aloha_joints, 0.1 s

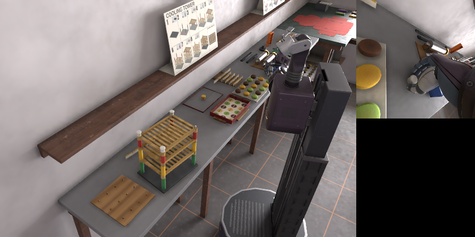R joints 121 121 -115 43 87 -43 -13, 57 -778 21, 0 0 -100, 43 -90 0, 30, tips 12 18 104, 20 61 105, 5 61 105, -8 33 56, -18 32 50. Torso joints 641. Base. Camera 304 1209 1090, 15 -78 -61, -98 -20 1
[2.103, 2.112, -2.013, 0.751, 1.510, -0.758, -0.228, 0.38, 0.012, 0.018, 0.104, 0.020, 0.061, 0.105, 0.005, 0.061, 0.105, -0.008, 0.033, 0.056, -0.018, 0.032, 0.050, 0.641, 0.000, 0.000, 0.000]

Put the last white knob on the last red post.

[2.136, 2.111, -2.038, 0.728, 1.514, -0.746, -0.248, 0.38, 0.013, 0.018, 0.104, 0.020, 0.061, 0.105, 0.005, 0.061, 0.105, -0.008, 0.033, 0.056, -0.018, 0.032, 0.049, 0.641, 0.000, 0.000, 0.000]
